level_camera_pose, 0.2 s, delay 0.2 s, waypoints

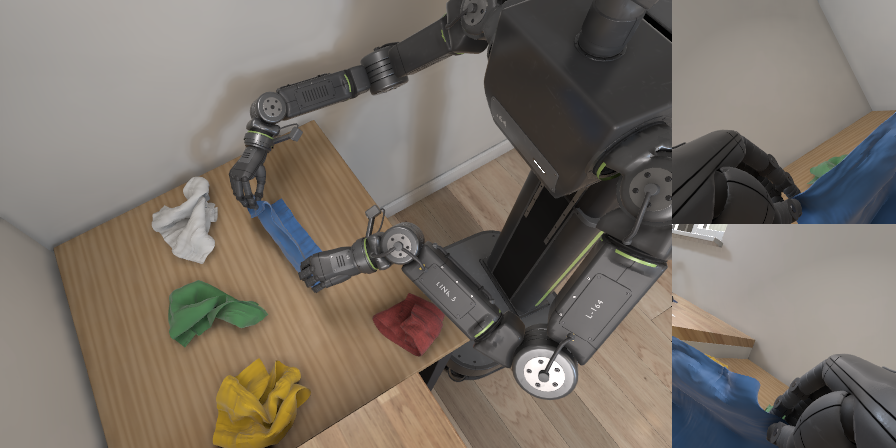R -246 829 521, 5 82 -57, -54 -46 -70, 0, tips 14 38 102, 19 49 106, 5 48 105, -11 43 103, -24 44 92. L -121 819 352, -53 84 9, 81 47 34, 0, tips 14 -38 102, 18 -49 106, 3 -45 104, -11 -42 102, -23 -44 92. Base. Camera 1802, -8 87 48, 100 9 0
R439707380505582443446454430000t500500500i500500500m500500500r500500500l500500500 L470705338447584509581547534000t500500500i500500500m500500500r500500500l500500500 B500500500

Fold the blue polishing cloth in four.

R439700375505580441438456435000t504527482i498479490m499490495l500501500 L467695330449585514583545532000t501486493i498513496m500502499l499499500
